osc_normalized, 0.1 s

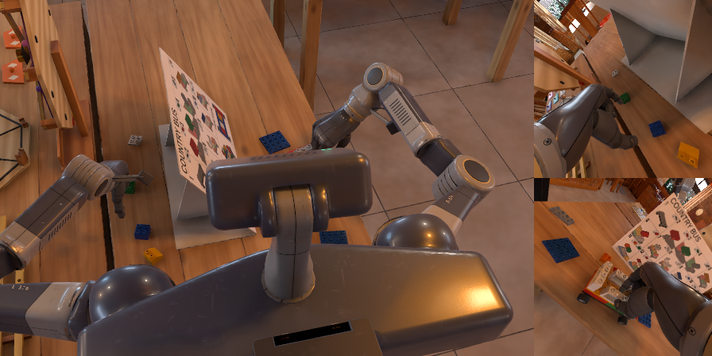R 546 -230 101, 7 8 -99, -26 96 5, 5, tips 15 32 124, 16 61 126, 6 43 74, -10 40 66, -21 39 60. L 523 258 112, 0 0 -100, -98 18 0, 48, tips 15 -3 124, 15 -90 125, 6 -43 74, -10 -40 66, -21 -39 59. Base. Camera -319 101 1129, 63 -13 -77, -21 -98 0

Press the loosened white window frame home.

[0.000, 0.000, 0.000, 0.000, 0.000, 0.000, 1.00, 0.003, 0.009, -0.006, 0.003, -0.009, -0.008, 0.000, 0.000, 0.000, 0.000, 0.000, 0.000, 0.000, 0.000, 0.000, 0.000, 0.000, 0.000, 0.000, 0.000, 0.000, -0.02, 0.000, 0.000, 0.000, 0.000, 0.000, 0.000, 0.000, 0.000, 0.000, 0.000, 0.000, 0.000, 0.000, 0.000, 0.000, 0.000, 0.000, 0.000]
